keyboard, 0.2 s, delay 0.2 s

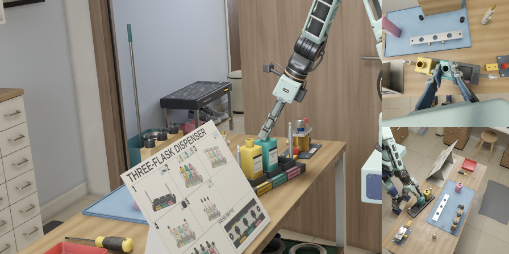R 179 531 1779, -45 88 16, 32 -1 95, 23. Base. Camera 694, -2 27 96, 100 8 0

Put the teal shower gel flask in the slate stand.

> z19
